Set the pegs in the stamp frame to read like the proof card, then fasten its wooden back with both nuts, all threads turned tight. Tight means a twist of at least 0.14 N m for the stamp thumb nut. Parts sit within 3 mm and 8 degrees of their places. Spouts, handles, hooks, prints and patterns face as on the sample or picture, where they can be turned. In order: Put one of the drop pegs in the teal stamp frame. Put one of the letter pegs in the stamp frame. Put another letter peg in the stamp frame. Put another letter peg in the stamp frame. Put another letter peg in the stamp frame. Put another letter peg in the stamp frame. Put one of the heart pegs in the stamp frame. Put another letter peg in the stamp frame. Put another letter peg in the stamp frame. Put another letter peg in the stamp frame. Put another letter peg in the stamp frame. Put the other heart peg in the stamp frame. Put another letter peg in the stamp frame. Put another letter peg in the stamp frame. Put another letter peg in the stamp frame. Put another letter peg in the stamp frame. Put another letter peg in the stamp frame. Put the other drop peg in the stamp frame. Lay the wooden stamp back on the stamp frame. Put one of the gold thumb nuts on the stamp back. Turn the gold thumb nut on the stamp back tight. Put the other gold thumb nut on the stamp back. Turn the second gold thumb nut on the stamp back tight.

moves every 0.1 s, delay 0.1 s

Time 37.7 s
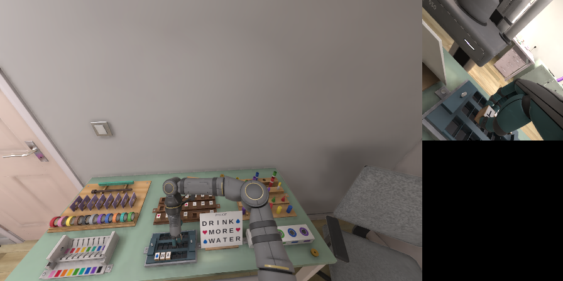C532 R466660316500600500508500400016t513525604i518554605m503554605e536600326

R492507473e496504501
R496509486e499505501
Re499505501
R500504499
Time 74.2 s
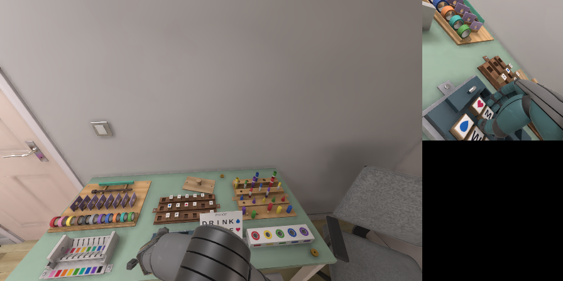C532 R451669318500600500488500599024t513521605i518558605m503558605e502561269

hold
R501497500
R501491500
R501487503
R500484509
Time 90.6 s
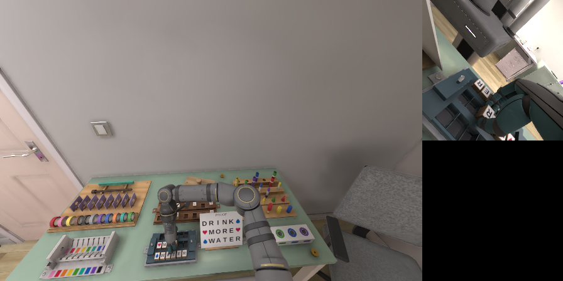C532 R462668318500600500511500401020t514522605i518555605m504555605e532608327

Rt500498500i500502500m500503500
Rm500503500
R501500500m500503500
hold
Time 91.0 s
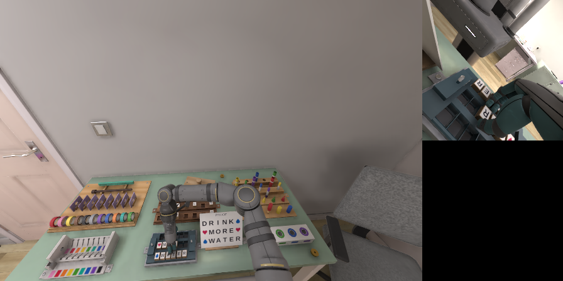C532 R462668318500600500511500401024t514521604i518557605m504557604e532608327

Rm500503501
R501497500m500503501
R501491500m500504501e501499500
R501483501500504500500e505496500
R502476503500510500500i500501500m500501500
R503476508500522500500t499500500m500499500
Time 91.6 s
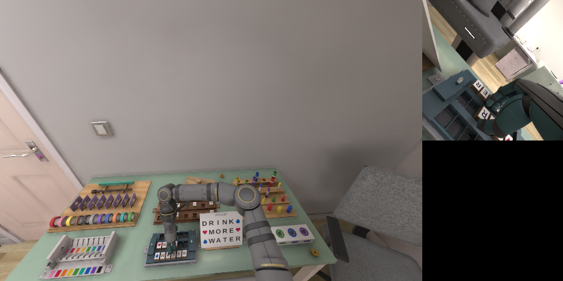C532 R462665318500600500510500400026t514520604i518557605m504560605e533607327

R505483514500535500500
R506491521499546500500
R508497528499552500500t499499500e544492495
R509499533499554500500e546492492
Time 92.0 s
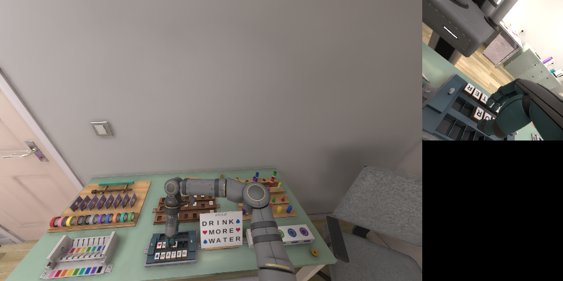C532 R463660322500600501480501402026t513520604i518558605m504559605e540604327

R511499538500555500500
R511499541500555501500
R512499543500555501500
R512499543500555501500
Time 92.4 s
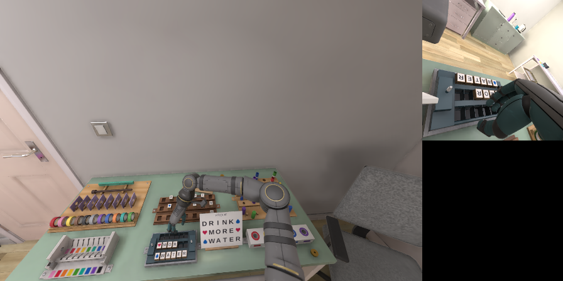C532 R466660335500600500423500436026t513520604i518558605m504559605e557599323

R512500543500555500500
R512499543500555500500
R511500543500555500500
R511500543500555500500
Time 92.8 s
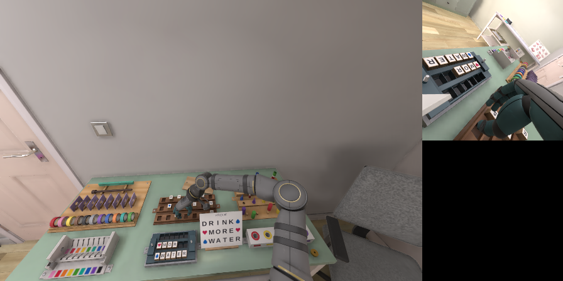C532 R470660348501600500400501491026t513520604i518558605m504559605e561588317

R511500542500555500500
R511500542500555500500
R512499542501556500500
R511498541501555500500
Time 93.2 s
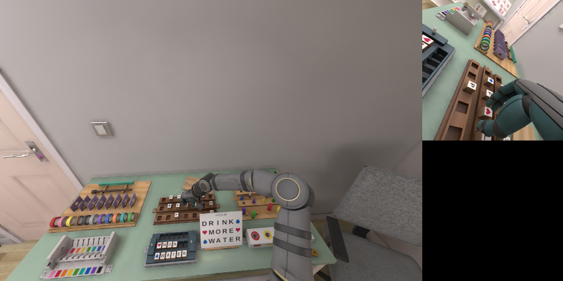C532 R473661361501600498413502549027t513520604i518558605m504559605e548572310

R510496539502555501500e420472468
R508497535502553501500e421486471
R506501529502552501500e424498474
R504507522502546500500e433507481
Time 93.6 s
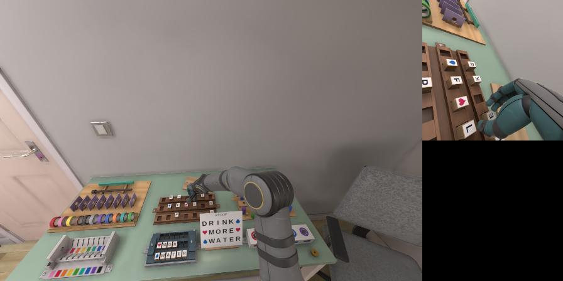C532 R476662372500600498448502586027t513520604i518558605m504559605e529565303

R502516515502535499500
R501521509502522499500
R501521504
R501516501501505499500
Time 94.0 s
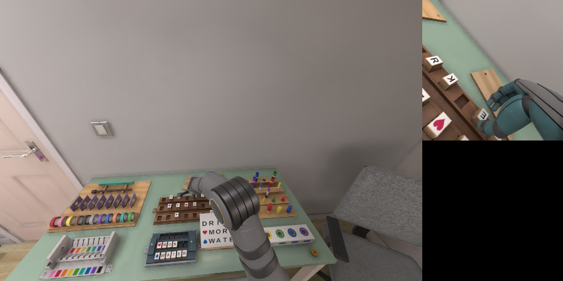C532 R477665377499600499488501599027t513520604i518558605m504559605e512568299

hold
hold
hold
hold
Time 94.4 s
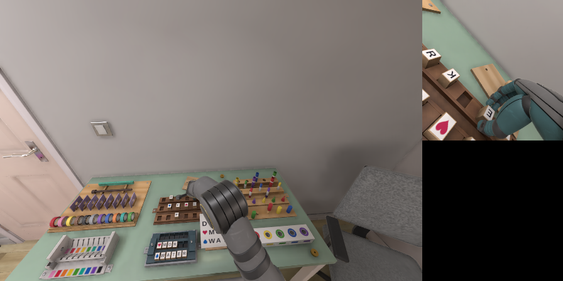C532 R477669378499600500493500600027t513520604i518558605m504559605e507570299

Rt500503500i499497500m499498500
Rt500505500i499494500m499495500
Rt500505500
Rt500505500i500494500m500495500
Rt500501500i500498500m500499500
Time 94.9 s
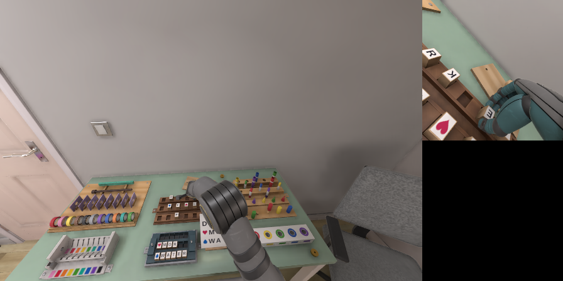C532 R477669378500600500493500600020t513523605i517555606m503555605e507570299

Rt500507498i500494498m500498499
Rt501514495i500490496m501496498
Rt502520493i499486495m501494497
hold
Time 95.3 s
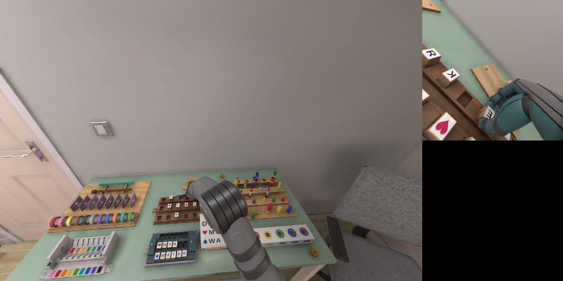C532 R477669378500600500493500600018t513524604i518553606m503554605e507570299

R501495500m500494498
R501488500
R501479500500496500500
R500472498500492500500
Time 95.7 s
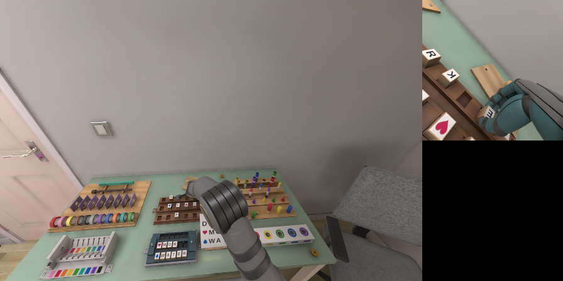C532 R477668378500600500493500600017t513524604i517553605m504554605e509569298

R500475493499480500500
R499482488499467500500
R498491482499457500500
R497496476500451500500
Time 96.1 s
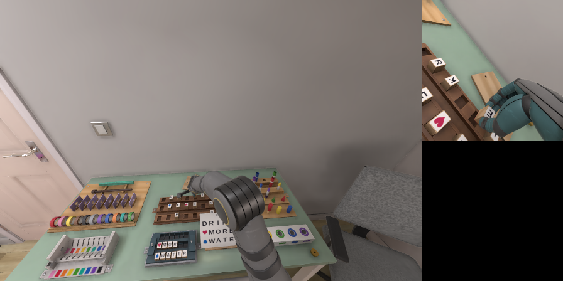C532 R477661376500600499476501597017t513524604i517553605m503554605e517565299

R496497470500448501500
R494497465501447502500
R494495462501446502500
R493493461501446503500
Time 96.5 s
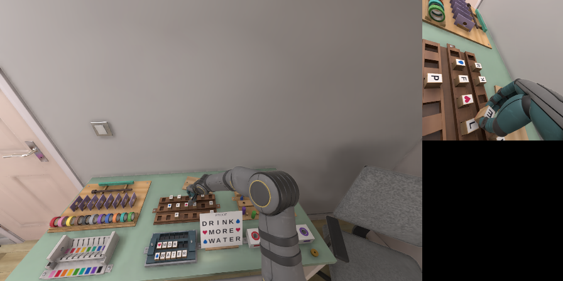C532 R476662365502600499425502566017t513524604i517553605m503554605e546569308

R493493460500446502500e566558525
R494495460500446502500e549561523
R494497459500445502500
R494498459499445501500
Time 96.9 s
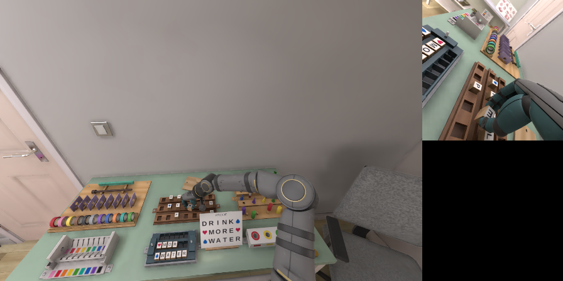C532 R473660353501600500401501514017t513524604i517553605m503554605e563586315

R494499458499445501500
R493499457499445501500
R493500457499446501500
R493500457499446500500
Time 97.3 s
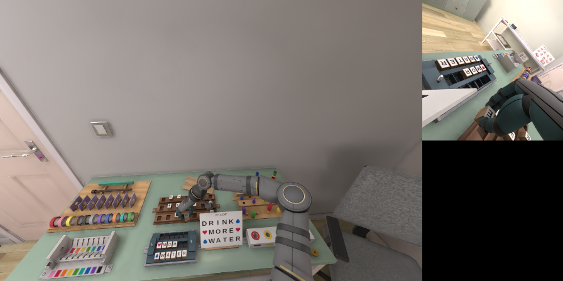C532 R472660341500600500407500462017t513524604i517553605m503554605e563596320

R494500459499446500500
R495499461500446500500e465515514
R495500466500446500500e460515513
R496500471500447500500
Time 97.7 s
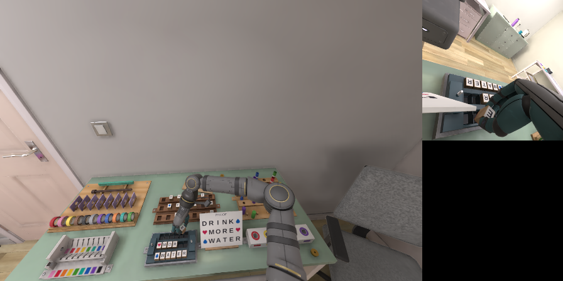C532 R469660326500600500451500413017t513524604i517553605m503554605e551603325

R497501478500452500500
R498503484500461500500
R499506491500474500500
R500509495500486500500
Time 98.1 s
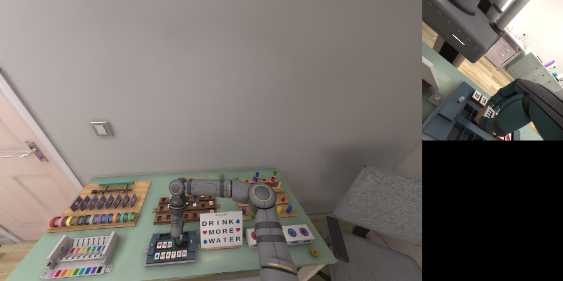C532 R468660320500600500495500400017t513524604i517553605m503554605e542605327

hold
R501505499
hold
hold
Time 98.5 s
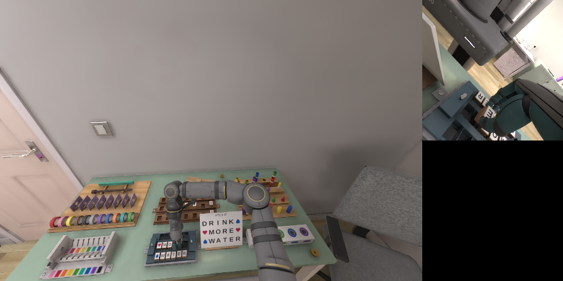C532 R468663319500600500507500400017t513524604i517553605m503554605e539606327

hold
R501502501500499500500
R502505501500498500500
R502506501
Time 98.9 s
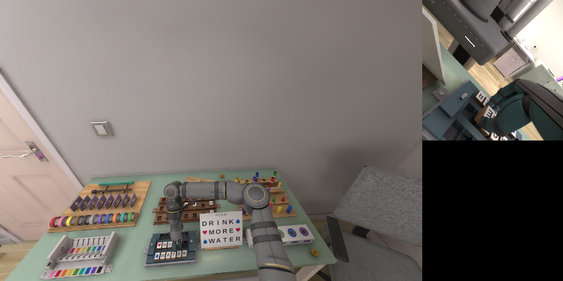C532 R468664319500600500508500400017t513524604i517553605m503554605e539606328

R501506501
R501505501
R500505501
R501506500
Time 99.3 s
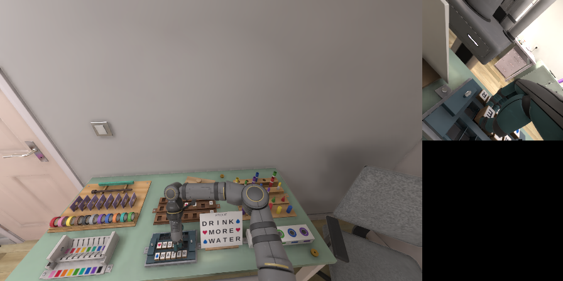C532 R468665319500600500509500400017t513524604i517553605m503554605e539607328

R500507500
R501506500
R500505500
hold
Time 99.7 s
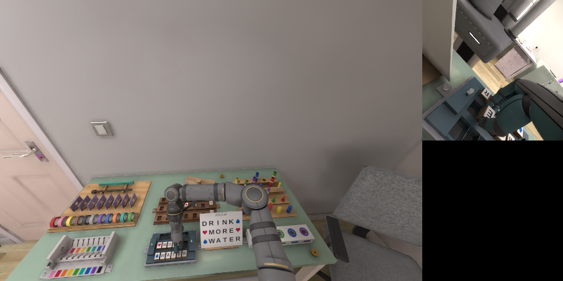C532 R468667319500600500509500400017t513524604i517553605m503554605e538608328

hold
R501500500
hold
hold
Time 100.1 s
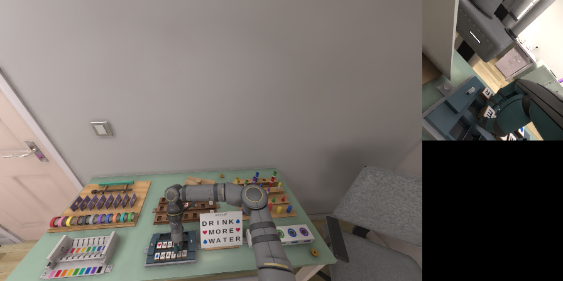C532 R468668319500600500509500400017t513524604i517553605m503554605e538608328

Rt500509498i500493498m500497499
Rt501500500i500499500m500499500
Rt500499500i500501500m500501500
Rt500499500i500502500m500502500
